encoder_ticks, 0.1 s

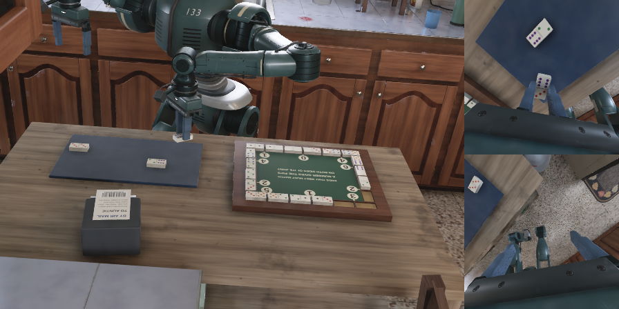R joints 120 53 -97 118 -66 97 -114, 364 -203 1062, 0 0 -100, 0 -100 0, 110. L joints 101 60 -102 124 -87 85 41, 371 227 922, 1 0 -100, -39 -92 -1, 24. Torso joints 351. Base. Camera 1454 1059 1647, -74 -46 -50, -56 83 7
3419,2655,946,3396,1302,3150,746,110,3195,2726,892,3463,1057,3017,2518,24,351,0,0,2048

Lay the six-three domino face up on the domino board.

3419,2655,946,3396,1302,3150,746,110,3199,2871,892,3478,1039,3043,2609,15,351,0,0,2048
